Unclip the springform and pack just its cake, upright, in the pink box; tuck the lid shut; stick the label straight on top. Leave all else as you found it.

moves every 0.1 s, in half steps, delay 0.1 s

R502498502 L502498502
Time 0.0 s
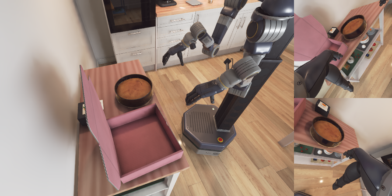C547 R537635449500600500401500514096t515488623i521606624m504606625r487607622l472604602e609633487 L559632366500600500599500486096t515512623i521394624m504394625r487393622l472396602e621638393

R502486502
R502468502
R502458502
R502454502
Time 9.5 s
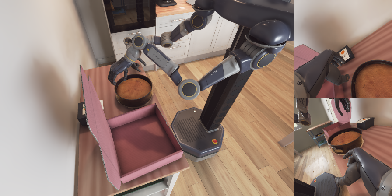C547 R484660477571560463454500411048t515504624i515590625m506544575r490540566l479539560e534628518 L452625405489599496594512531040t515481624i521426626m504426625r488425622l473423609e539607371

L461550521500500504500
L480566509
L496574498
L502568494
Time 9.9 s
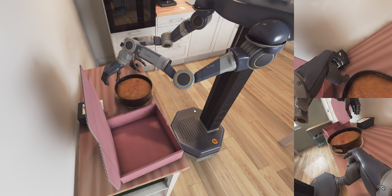C547 R484660477571560463454500411048t515504624i515590625m506544575r490540566l479539560e534628518 L444637410487599496594513531040t515481624i521426626m504426625r488425622l473423609e539609376

L502556496
L504538498
hold
hold
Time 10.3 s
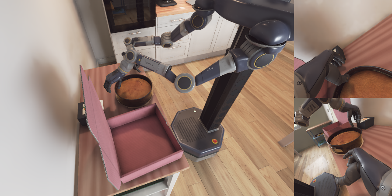C547 R484660477571560463454500411048t515504624i515590625m506544575r490540566l479539560e534628518 L444648410487599496594513531040t515481624i521426626m504426625r488425622l473423609e541613376

hold
R502498498
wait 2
R504496496 L504496498
hold
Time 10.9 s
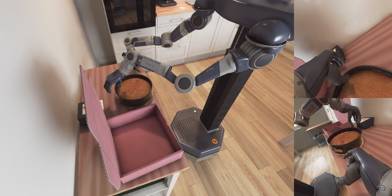C547 R484660477571560463454500411048t515504624i515590625m506544575r490540566l479539560e534628518 L444648410487599496594514531040t515481624i521426626m504426625r488425622l473423609e541613376

hold
R502500496 L504500498t500499500i500501500m500501500r500501500l500501500
R498502486500498500500 L504506496500498500500t500495500i500506500m500505500r500505500l500505500
R495504476500496500500 L504510494
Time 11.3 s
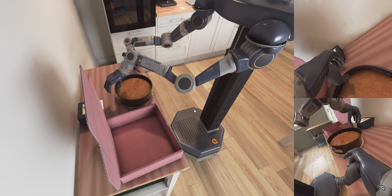C547 R484660475571560463454500411048t515504624i515590625m506544575r490540566l479539560e534628517 L444648409487599496594514532038t515479624i521427626m504427625r488427622l473424609e541613376

R493504472500496500500 L504514494500498500500t500495500i500506500m500505500r500505500l500505500
R491504472500496500500 L506514494500496500500t500496500i500506500m500505500r500505500l500505500
R491500472500494502500 L506516494t500496500i500506500m500505500r500505500l500505500e500500498
R491498472 L504516494500498502500t500496500i500506500m500505500r500505500l500505500e498500496
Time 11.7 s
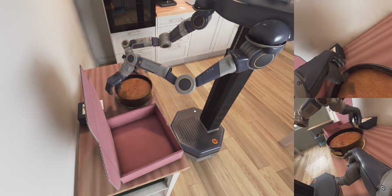C547 R481661469573560466458500409048t515504624i515590625m506544575r490540566l479539560e529626514 L444652408487599495593514534023t515473624i521436626m504434625r488434622l473432609e542614376

R495498474 L504514494500496502500t500496500i500506500m500505500r500505500l500505500
R501498478500502500500 L506510496t500496500i500506500m500505500r500505500l500505500
R507498480500506500500 L504504498t500496500i500506500m500505500r500505500l500505500
R511498482500508500500 Lt500496500i500506500m500505500r500505500l500505500
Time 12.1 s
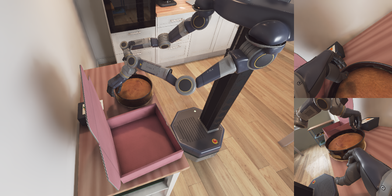C547 R481661464572560465456500410048t515504624i515590625m506544575r490540566l479539560e530627512 L444654407487599495592514535014t515469624i521442626m504440625r488439622l472437609e542615375

R516498486 Lt500495500i500506500m500505500r500505500l500505500
R518498487 Lt500495500i500506500m500505500r500505500l500505500
R516498492500496500500 Lt500495500m500505500r500505500l500505500
R514498496500490500500 Lt500495500m500506500r500505500l500505500
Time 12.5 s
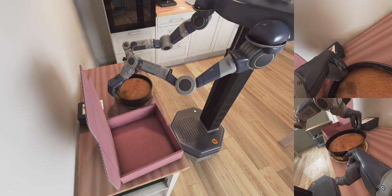C547 R483661462571560464455500411047t515504624i515588625m506544575r490540566l479539560e533630512 L444654408487599495592514535003t515464625i521448626m504446626r488445622l472443609e542615375

R510498500500484500500i500503500 Lt500493498i499506498m500502499r500508500l500508500
R508498504500478500500 Lt502477490i499515494m500505497
R508498510500476500500 Lt505463479i498522489m501508494
R508498512500476500500 Lt506459475i497524487m501509494
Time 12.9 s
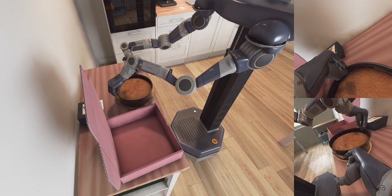C547 R485661464576560475469500405050t515504624i514594625m506544575r490540566l479539560e528626510 L444654407487599495592514535000t516461624i523449626m504449624r487452622l472451609e542615375

R512498512502480500500i502497501 Lt505459476i494526486m501511495r501507496
R516498514502484500500i503493501 Li496527486
R518498515500486500500i503489502 Lr502507496
R518498515500488500500i504485502 Li496526486m498510494
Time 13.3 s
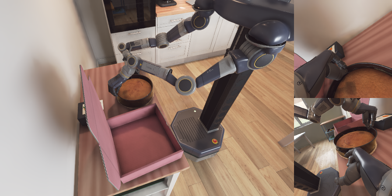C547 R486661467578560484480500402055t515504624i513603623m506544575r490540566l479539560e525624509 L445654408487599495593514535000t516462624i522450625m507450625r487453621l472451609e542615375

R520498517500488500500i504481503e494490506
R518498517500486500500i504481502e494484508
R514498514500488500500i500497500e490484506 L502498496
R512498508500490500500i499504500e492484506
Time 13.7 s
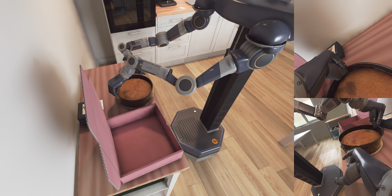C547 R490661471580560491489500401045t515504624i517583626m506544575r490540566l479539560e524622511 L445654408487599495593514535000t516461624i522450626m502450624r488453621l472451609e542615375

R508498504i498507500e494488504
hold
hold
hold
R502500498500512500500
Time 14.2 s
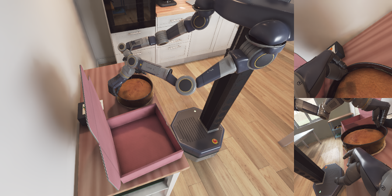C547 R490661471580560493491500400048t515504624i515590626m506544575r490540566l479539560e524620512 L445654407487599495593514535000t516461624i522450626m502450624r488453621l472451609e542615375

R502500496500526500500
R494500492500530500500 Lt504459476r501505497
R484498486500528500500
R481498481502524500500
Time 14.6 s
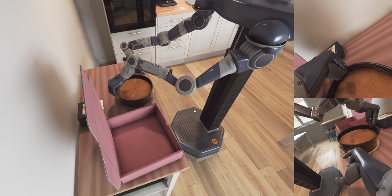C547 R489661470577560479474500404048t515504624i515590626m506544575r490540566l479539560e529625516 L445654407487599495593514535000t516461624i522450626m502450624r488453621l472451609e542615375

R485498476502518500500
R499498472
R513500472500502502500
R521500481500502502500
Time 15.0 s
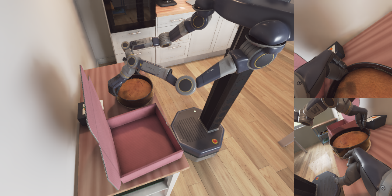C547 R487662463574560471463500407048t515504624i515590626m506544575r490540566l479539560e532627515 L445654407487599495593514535000t516461624i522450626m502450624r488453621l472451609e542615375

R526498491
R528498499500504500500
R530498503500504500500e530516515
R532498505500504500500e528514515 Lt503459476m503510494r501505498
